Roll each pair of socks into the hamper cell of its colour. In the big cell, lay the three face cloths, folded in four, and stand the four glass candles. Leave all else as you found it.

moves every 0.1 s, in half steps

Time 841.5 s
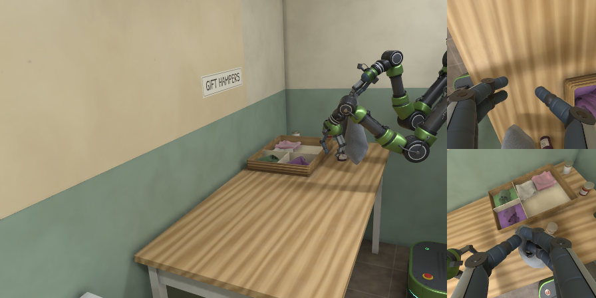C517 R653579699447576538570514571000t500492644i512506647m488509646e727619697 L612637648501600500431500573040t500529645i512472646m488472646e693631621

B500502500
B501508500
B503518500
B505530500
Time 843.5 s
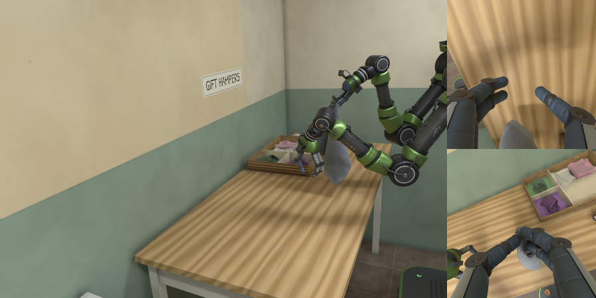C517 R612579643447576537569514571000t500492644i512506647m488509646e686619640 L571637591500600500431500572040t500529645i512472646m488472646e652631564

hold
hold
hold
hold
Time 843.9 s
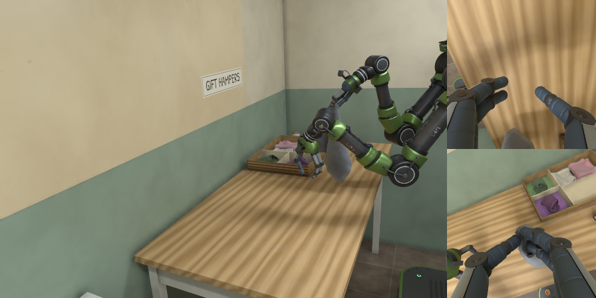C517 R611579641447576537569514571000t500492644i512506647m488509646e686619640 L571637590500600500431500572040t500529645i512472646m488472646e652631564

hold
hold
hold
hold
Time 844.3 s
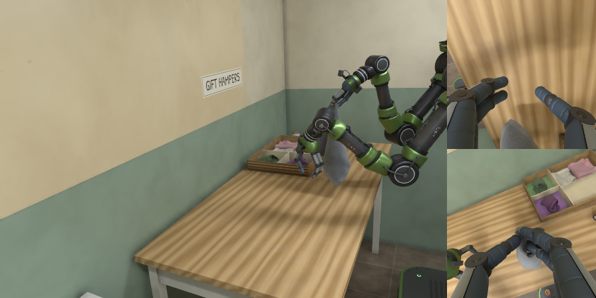C517 R611579642447576537569514571000t500492644i512506647m488509646e686619640 L571637591500600500431500572040t500529645i512472646m488472646e652631564

hold
hold
hold
hold
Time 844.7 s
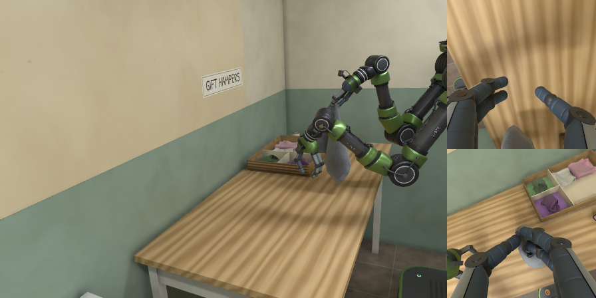C517 R611579642447576537569514571000t500492644i512506647m488509646e686619640 L571637591500600500431500572040t500529645i512472646m488472646e652631564

hold
hold
hold
hold
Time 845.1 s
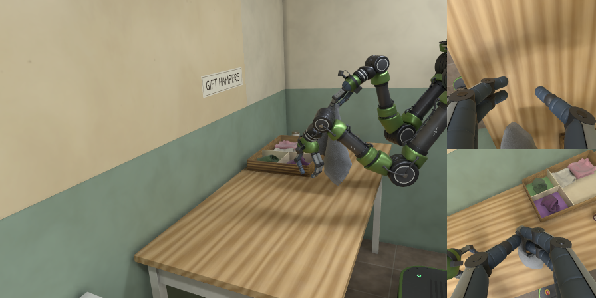C517 R611579642447576537569514571000t500492644i512506647m488509646e686619640 L571637591500600500431500572040t500529645i512472646m488472646e652631564

hold
hold
hold
hold
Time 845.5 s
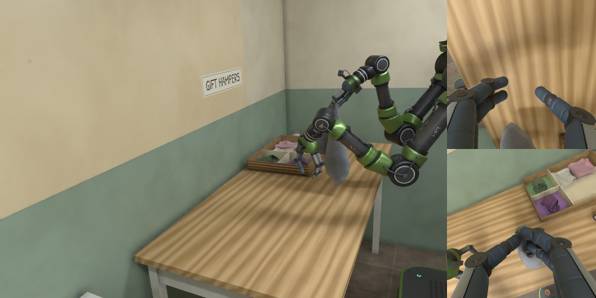C517 R611579642447576537569514571000t500492644i512506647m488509646e686619640 L571637591500600500431500572040t500529645i512472646m488472646e652631564

hold
hold
hold
hold
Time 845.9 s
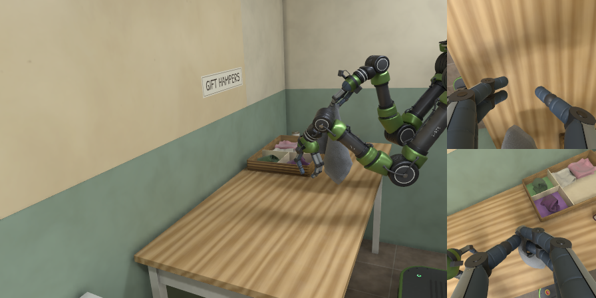C517 R611579642447576537569514571000t500492644i512506647m488509646e686619640 L571637591500600500431500572040t500529645i512472646m488472646e652631564

hold
hold
hold
hold
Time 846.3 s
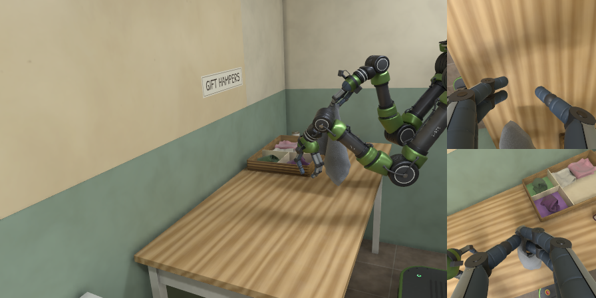C517 R611579642447576537569514571000t500492644i512506647m488509646e686619640 L571637591500600500431500572040t500529645i512472646m488472646e652631564

hold
hold
hold
hold
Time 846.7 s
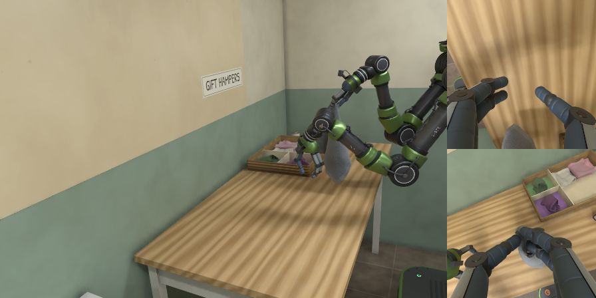C517 R611579642447576537569514571000t500492644i512506647m488509646e686619640 L571637591500600500431500572040t500529645i512472646m488472646e652631564

hold
hold
hold
hold
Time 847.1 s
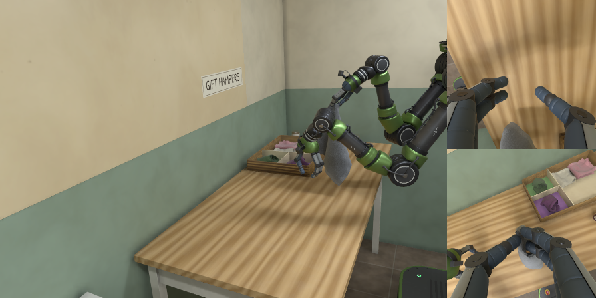C517 R611579642447576537569514571000t500492644i512506647m488509646e686619640 L571637591500600500431500572040t500529645i512472646m488472646e652631564

hold
hold
hold
hold
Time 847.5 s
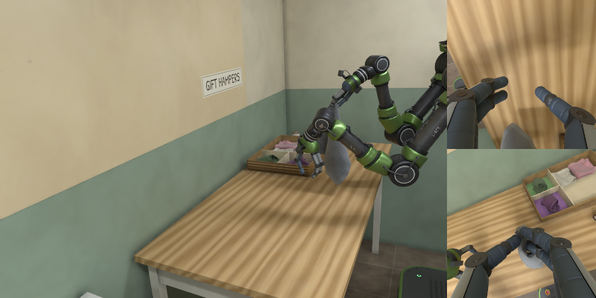C517 R611579642447576537569514571000t500492644i512506647m488509646e686619640 L571637591500600500431500572040t500529645i512472646m488472646e652631564

hold
hold
hold
hold
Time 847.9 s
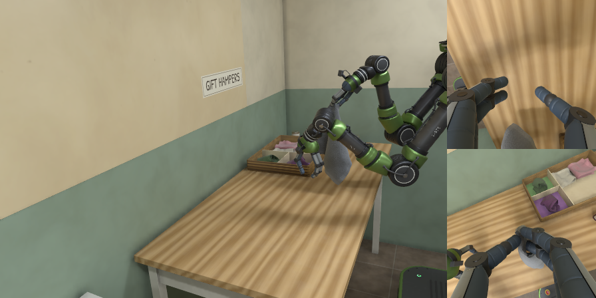C517 R611579642447576537569514571000t500492644i512506647m488509646e686619640 L571637591500600500431500572040t500529645i512472646m488472646e652631564

hold
hold
hold
hold
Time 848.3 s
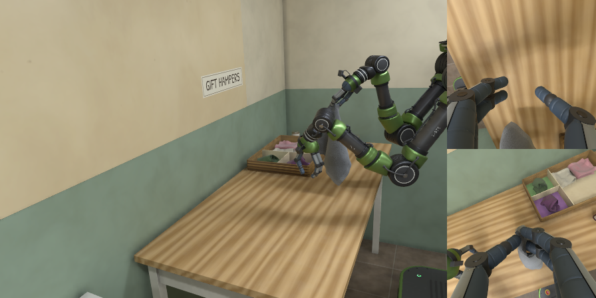C517 R611579642447576537569514571000t500492644i512506647m488509646e686619640 L571637591500600500431500572040t500529645i512472646m488472646e652631564

hold
hold
hold
hold
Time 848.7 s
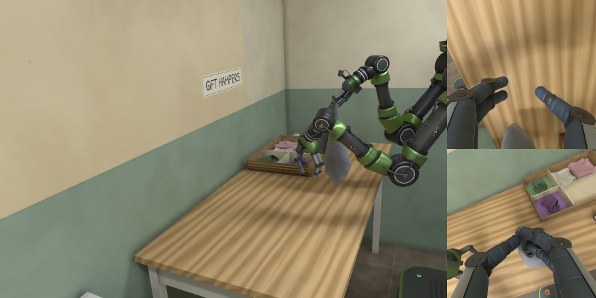C517 R611579642447576537569514571000t500492644i512506647m488509646e686619640 L571637591500600500431500572040t500529645i512472646m488472646e652631564

hold
hold
hold
hold
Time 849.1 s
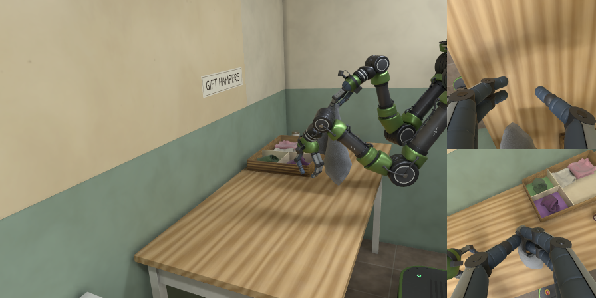C517 R611579642447576537569514571000t500492644i512506647m488509646e686619640 L571637591500600500431500572040t500529645i512472646m488472646e652631564

hold
hold
hold
hold
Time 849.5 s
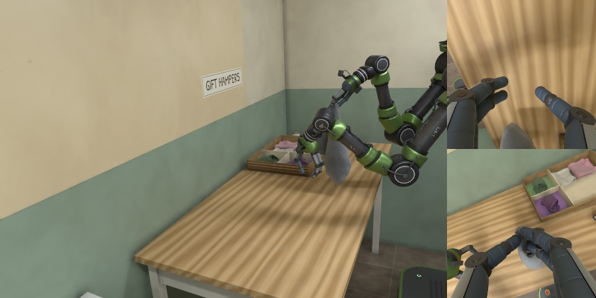C517 R611579642447576537569514571000t500492644i512506647m488509646e686619640 L571637591500600500431500572040t500529645i512472646m488472646e652631564

hold
hold
hold
hold
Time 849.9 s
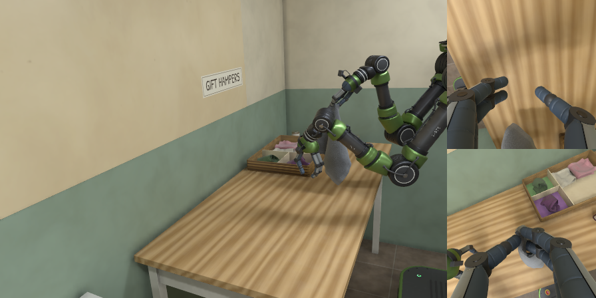C517 R611579642447576537569514571000t500492644i512506647m488509646e686619640 L571637591500600500431500572040t500529645i512472646m488472646e652631564

hold
hold
hold
hold
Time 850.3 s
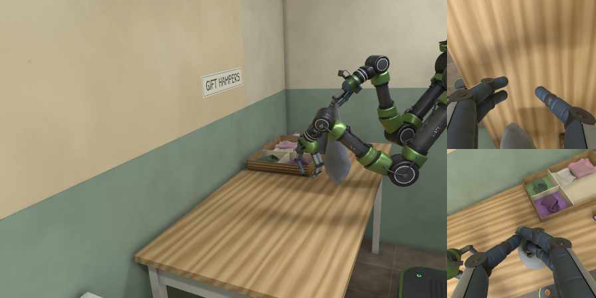C517 R611579642447576537569514571000t500492644i512506647m488509646e686619640 L571637591500600500431500572040t500529645i512472646m488472646e652631564

hold
hold
hold
hold
